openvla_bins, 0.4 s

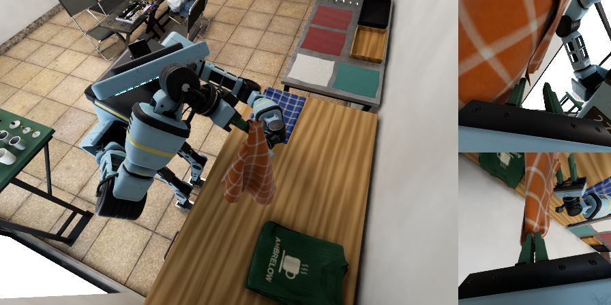R 46 -64 589, 71 37 60, -37 -54 76, 5. L 40 47 835, -71 62 -33, -68 -73 10, 35. Base. Camera 1852, -5 -51 -86

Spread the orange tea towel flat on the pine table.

128 128 128 128 128 128 9 127 129 125 158 92 131 81 128 128 128
